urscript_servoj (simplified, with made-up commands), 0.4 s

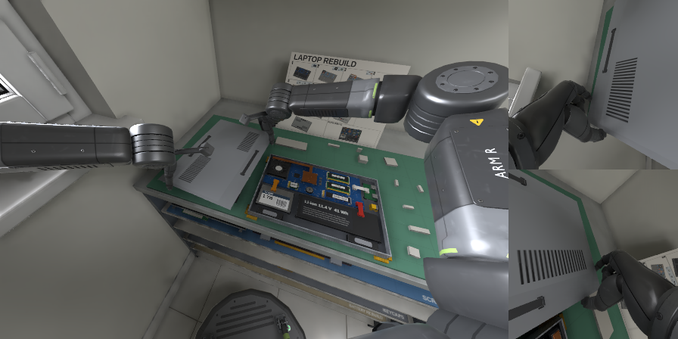R joints 115 31 -119 85 69 -54 53, 648 -182 54, 5 -20 -98, 99 16 2, 40, tips 14 10 125, 14 85 125, 6 45 63, -10 42 56, -22 42 51. L joints 118 33 -115 115 61 -83 90, 507 160 55, -2 23 -97, -99 -16 -2, 43, tips 14 -6 124, 15 -84 125, 6 -45 63, -10 -43 56, -22 -41 51. Torso joints 213. Base. Head -11 41. Camera 137 -17 456, 65 -15 -75, -20 -98 2
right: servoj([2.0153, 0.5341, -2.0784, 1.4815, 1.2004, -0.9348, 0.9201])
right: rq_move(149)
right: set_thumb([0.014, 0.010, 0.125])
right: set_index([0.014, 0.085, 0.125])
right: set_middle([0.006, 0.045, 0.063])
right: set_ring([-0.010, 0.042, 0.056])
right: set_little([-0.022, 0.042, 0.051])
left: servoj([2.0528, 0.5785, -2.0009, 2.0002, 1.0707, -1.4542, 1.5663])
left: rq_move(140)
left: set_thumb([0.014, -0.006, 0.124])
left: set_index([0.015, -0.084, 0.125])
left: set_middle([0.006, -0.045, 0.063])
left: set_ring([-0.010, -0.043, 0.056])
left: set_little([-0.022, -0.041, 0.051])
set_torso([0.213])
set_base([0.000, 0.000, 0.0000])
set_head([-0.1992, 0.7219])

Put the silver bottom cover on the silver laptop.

right: servoj([2.1010, 0.6644, -2.1267, 1.7636, 1.1041, -1.1651, 1.2864])
right: rq_move(190)
right: set_thumb([0.017, 0.018, 0.124])
right: set_index([0.016, 0.075, 0.125])
right: set_ring([-0.011, 0.042, 0.057])
left: servoj([2.0381, 0.5849, -1.9926, 1.9188, 1.0347, -1.2387, 1.2941])
left: rq_move(181)
left: set_thumb([0.019, -0.016, 0.125])
left: set_index([0.016, -0.076, 0.125])
left: set_ring([-0.010, -0.044, 0.056])
left: set_little([-0.021, -0.041, 0.051])
set_base([0.000, 0.000, -0.0003])
